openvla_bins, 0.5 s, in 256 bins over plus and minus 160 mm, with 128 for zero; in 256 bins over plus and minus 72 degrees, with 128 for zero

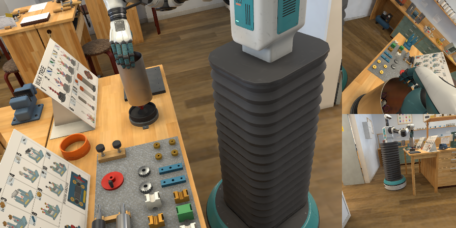R -148 -204 1180, 12 79 60, 14 58 -80, 93, tips 14 -10 124, 21 97 125, 4 99 125, -12 96 122, -28 90 109. Base. Camera 1657, -16 -78 -60

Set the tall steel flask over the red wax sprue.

133 152 146 128 128 128 208 128 128 128 128 128 128 128 128 128 128 128 128 128 128 128 128 128 128
